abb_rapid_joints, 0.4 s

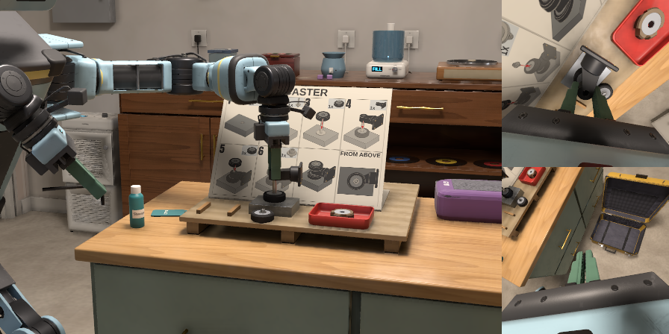R joints 152 36 -114 122 -106 40 47, 515 -38 872, 41 49 -77, 76 -65 0, 4. L joints 118 71 -80 89 87 -92 59, 525 495 793, 0 0 -100, 67 -75 0, 26. Torso joints 270. Base. Camera 1309 -791 1154, -54 81 -23, 84 55 -1
T_ROB_R: MoveAbsJ [151.6,35.8,-114.5,122.4,-105.6,40.4,47.4], vmax, fine, tool0;
T_ROB_R: g_MoveTo 4.3;
T_ROB_L: MoveAbsJ [117.6,71.1,-80.4,88.5,87.4,-91.8,58.8], vmax, fine, tool0;
T_ROB_L: g_MoveTo 26.3;
Set_torso [269.7];
Set_base [0.0,0.0,0.0];

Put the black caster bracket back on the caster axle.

T_ROB_R: g_MoveTo 0.1;
T_ROB_L: MoveAbsJ [115.0,71.0,-80.9,88.4,86.6,-88.8,58.8], vmax, fine, tool0;
T_ROB_L: g_MoveTo 18.1;
